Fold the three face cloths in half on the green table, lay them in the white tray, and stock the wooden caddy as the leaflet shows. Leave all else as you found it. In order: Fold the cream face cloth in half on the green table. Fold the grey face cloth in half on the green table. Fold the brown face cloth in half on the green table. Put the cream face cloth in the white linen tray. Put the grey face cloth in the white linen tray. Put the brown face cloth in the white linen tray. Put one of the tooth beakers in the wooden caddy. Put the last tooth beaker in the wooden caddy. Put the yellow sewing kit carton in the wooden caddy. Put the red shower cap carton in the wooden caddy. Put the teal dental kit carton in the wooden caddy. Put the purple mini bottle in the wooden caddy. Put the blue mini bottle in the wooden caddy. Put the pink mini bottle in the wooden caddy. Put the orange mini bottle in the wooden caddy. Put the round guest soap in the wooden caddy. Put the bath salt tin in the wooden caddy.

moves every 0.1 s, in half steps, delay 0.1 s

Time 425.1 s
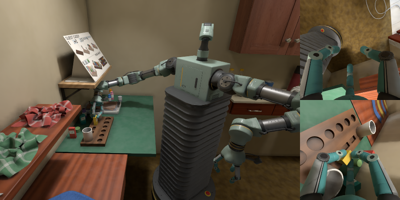C525 R411654506503565424413465467015t500481646i509505644m485510646e472606582 L598652389500600500509500400060t500538646i533481646m467481646e662563383

Rt500502499m501496499
Rt500501500m500499500
Rt500499500i501501500m499501500
Rt500497500i503502500m498501500
R504498502t500496500i504502501m497502500
Rt500494500i508505501m494503500
Rt500496500i508505502m495502500
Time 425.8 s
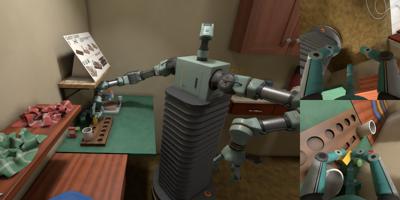C525 R411654506503565424413465467022t500478646i512507644m483512647e472606582 L598652389500600500509500400060t500538646i533481646m467481646e662563383

Rt500498500i508505502m496501500
hold
Ri503502501
hold
hold
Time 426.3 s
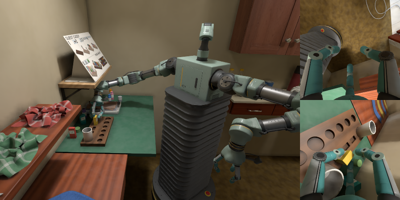C525 R411654506503565424413465467034t500475646i521512647m478513647e472606582 L598652389500600500509500400060t500538646i533481646m467481646e662563383

R502484501495500502500
R503470499489502504500i501500500
R504462497487508504500
R510464494488518505500
R514476489494530504500
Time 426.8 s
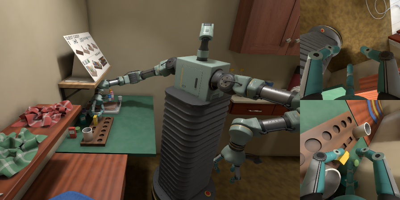C525 R411650505500561421413461471035t500475646i522512647m478513647e473606584 L598652389500600500509500400060t500538646i533481646m467481646e662563383

R520486488496538503500
R521492486499544502500
R521494486499544502500
R521496486500544500500
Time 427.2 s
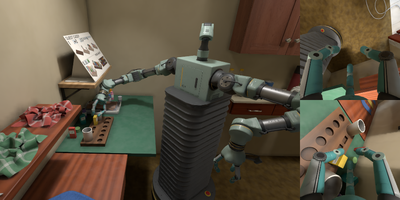C525 R413648503481560422409460491035t500475646i522512647m478513647e478604593 L598652389500600500509500400060t500538646i533481646m467481646e662563383

R522496484498544499500
R522496482498544499500
R522492479497544501500e512526499
R513490475500544500500e510550480
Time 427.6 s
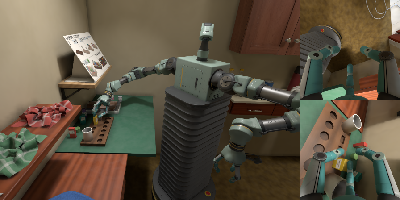C525 R417648500460560431410460517035t500475646i522512647m478513647e480601598 L598652389500600500509500400060t500538646i533481646m467481646e662563383

R502488470501546498500e507566459
R493486465502546496500e497564440
R492486462502546496500
R493486461502546496500
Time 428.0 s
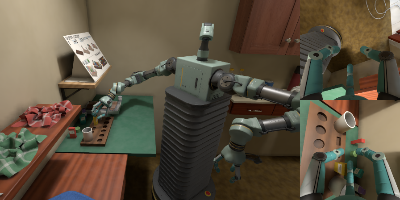C525 R416646495445561444417461539035t500475646i522512647m478513647e480612591 L598652389500600500509500400060t500538646i533481646m467481646e662563383

R494486459504546497500
R493486461504546497500
R496486460504546496500
R493486461503546495500
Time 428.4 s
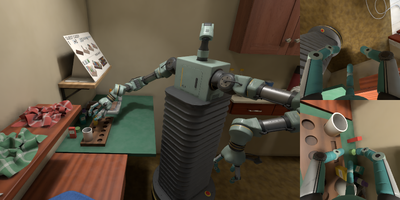C525 R415644489434563459427461557035t500475646i522512647m478513647e479619580 L598652389500600500509500400060t500538646i533481646m467481646e662563383

R487488460502544496500
R468494461504540497500
R449500463503536499500e486504394
R433504464500532500500
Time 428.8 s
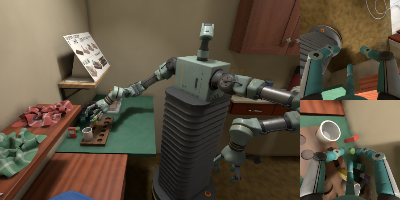C525 R410643481427565479445462574035t500475646i522512647m478513647e477625556 L598652389500600500509500400060t500538646i533481646m467481646e662563383

R428508466500530500500
R428516470500524500500
R431524477500516500500
R444528487499508502500
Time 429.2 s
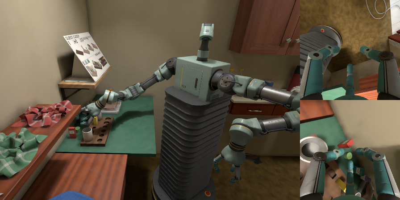C525 R399645476425566490456462581035t500475646i522512647m478513647e475623545 L598652389500600500509500400060t500538646i533481646m467481646e662563383

R457526496499504502500
R477516502
R489506504
hold
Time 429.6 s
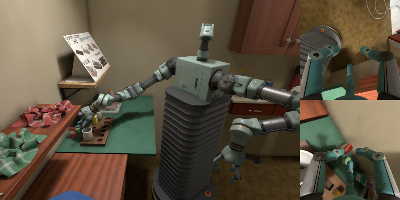C525 R392650475425565492458462583035t500475646i522512647m478513647e474621539 L598652389500600500509500400060t500538646i533481646m467481646e662563383

hold
hold
R501498503
hold
hold
R501498503
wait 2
R496502503
R490508502500498500500
R480514499
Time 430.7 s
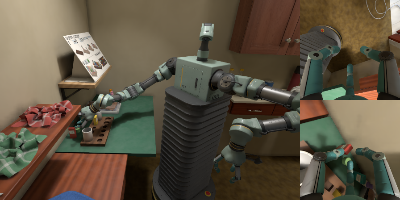C525 R391650475425565492458462583035t500475646i522512647m478513647e474621538 L598652389500600500509500400060t500538646i533481646m467481646e662563383

R475520496
R470522496
R470522496
R476518499
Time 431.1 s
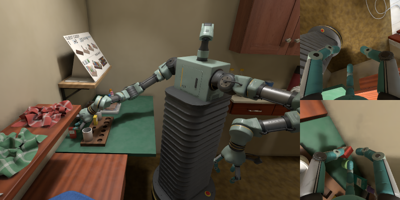C525 R387654474425565492458462582035t500475646i522512647m478513647e473620536 L598652389500600500509500400060t500538646i533481646m467481646e662563383

R481516502
R489508504
hold
hold
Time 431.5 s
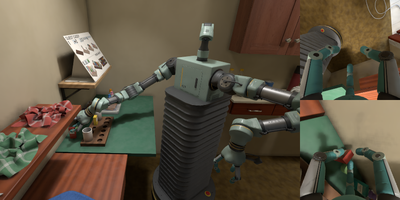C525 R383657474425565491458462582035t500475646i522512647m478513647e473618533 L598652389500600500509500400060t500538646i533481646m467481646e662563383

hold
Rt500505500i496498500m505497500
hold
Rt500505500i496498500
Rt500505500i495498500m505497500
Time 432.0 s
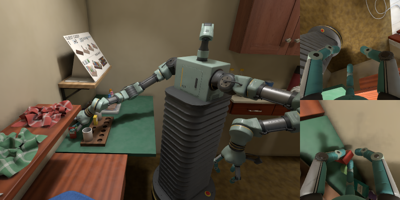C525 R383657474425565491458462582026t500479646i519511647m482511647e473618533 L598652389500600500509500400060t500538646i533481646m467481646e662563383

Rt500505500i496498500
Rt500501499i499499499m502498499
Rt500503498i496497497m506496496
hold
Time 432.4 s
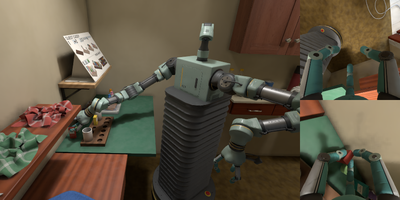C525 R383657474425565491458462582021t500481647i516509646m484510647e473618533 L598652389500600500509500400060t500538646i533481646m467481646e662563383

Rt500505498i496498498m505495497
hold
Rm502495499
hold
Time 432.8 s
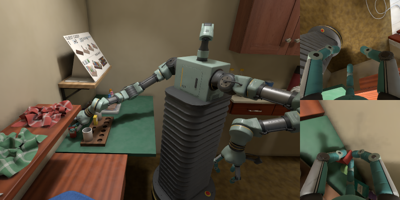C525 R383657474425565491458462582017t500481646i512507644m486510646e473618533 L598652389500600500509500400060t500538646i533481646m467481646e662563383

hold
R503486504e495490502
R506474505m504494498
R512458508500498500500
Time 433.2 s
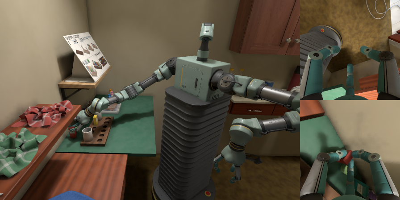C525 R384655474425565491458462582017t500482646i512507644m485510647e472617534 L598652389500600500509500400060t500538646i533481646m467481646e662563383

R518454513500496500500
R531464522500488500500
R542476532500480500500
R552490539500472500500
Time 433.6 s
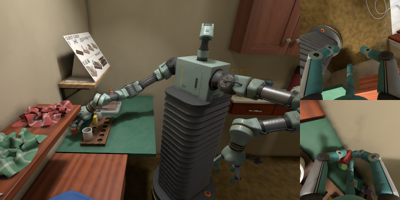C525 R387650476425565488454462580017t500482646i512507644m485510647e472618538 L598652389500600500509500400060t500538646i533481646m467481646e662563383

R554494540498470499500e504508598
R550496539498468499500
R542498532500466500500
R535498529500464500500
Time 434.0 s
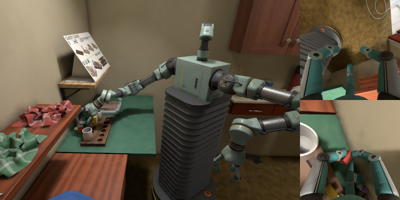C525 R396649482428565475441462571017t500482646i511507644m485510647e473620555 L598652389500600500509500400060t500538646i533481646m467481646e662563383

R529498523500462500500
R527498522500462500500
R525498522500460500500
R524498523500460500500
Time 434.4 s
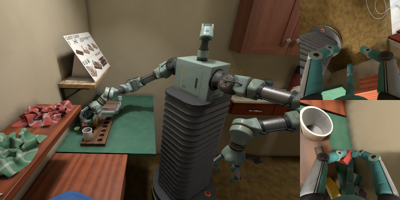C525 R401649485435565460427462557017t500482646i511507644m485510647e474617568 L598652389500600500509500400060t500538646i533481646m467481646e662563383

R524498523498460499500
R524498523498462499500
R523500521501462498500
R521498517500462500500
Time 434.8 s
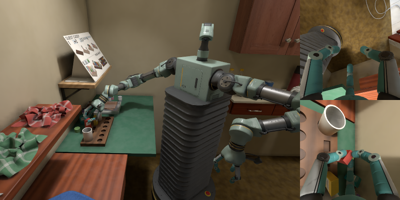C525 R406649488448565445415462536017t500482646i511507644m485510647e474611580 L598652389500600500509500400060t500538646i533481646m467481646e662563383

R516498513500462500500m503493498
R512498511500462500500
R512498513500460500500
R512498513500460500500
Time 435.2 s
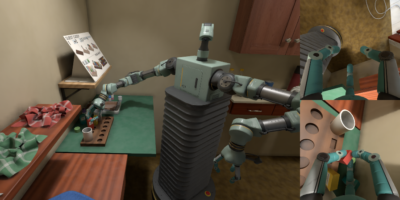C525 R408650490459565436409462519017t500482646i511507644m484509647e474607584 L598652389500600500509500400060t500538646i533481646m467481646e662563383

R512496513500460500500
R512498508500462500500
R512498508500462500500t500504499m505494497
R511498505500460500500
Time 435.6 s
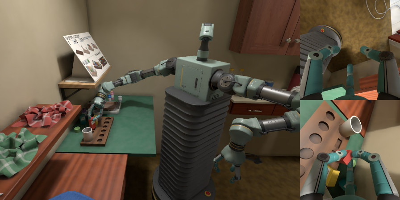C525 R410650492477566428408462495018t500482646i511507644m484509647e473605584 L598652389500600500509500400060t500538646i533481646m467481646e662563383

R508496506500460500500
R504496506500460500500
R502498505498462499500
R502498505498468499500
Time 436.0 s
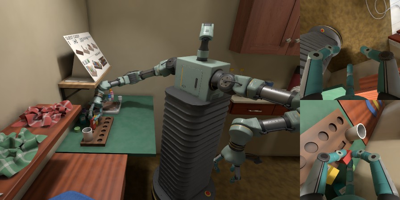C525 R411650492492566425410462477018t500481647i511507644m484509647e472605581 L598652389500600500509500400060t500538646i533481646m467481646e662563383

R503498504500476500500
R503498504500486500500
hold
R502496501500498500500
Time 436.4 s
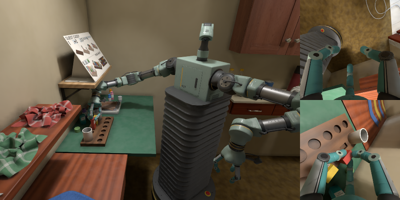C525 R412650493503565424414463465018t500481647i511507644m484509647e470606575 L598652389500600500509500400060t500538646i533481646m467481646e662563383

hold
hold
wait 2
R503498504499500502500
R502498505496500504500
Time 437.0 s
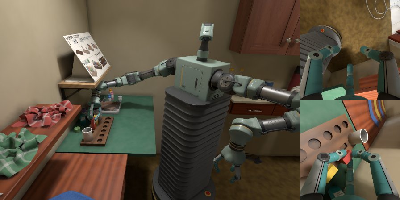C525 R412650493503565424414463464018t500481647i511507644m484509647e470606575 L598652389500600500509500400060t500538646i533481646m467481646e662563383

hold
hold
hold
R502502501
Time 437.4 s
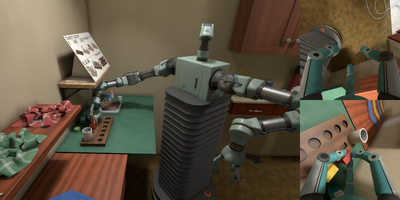C525 R412650493502564423415460465018t500481647i511507644m484509647e470606576 L598652389500600500509500400060t500538646i533481646m467481646e662563383

R502504501
R502506501
R502504501
R502506501
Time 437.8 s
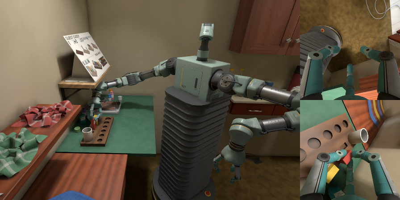C525 R412651493502564423415460465018t500481647i511507644m484509647e470607576 L598652389500600500509500400060t500538646i533481646m467481646e662563383

R502506501
R501506503
R502504501
R504504502
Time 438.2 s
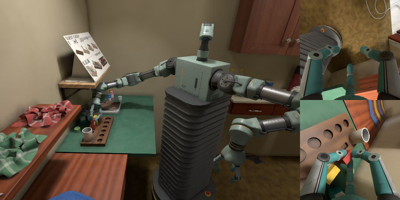C525 R412652493502564423415460465018t500481647i511507644m484509647e470608575 L598652389500600500509500400060t500538646i533481646m467481646e662563383

R504506502
R502506501
R502506501
R502504501m505495497
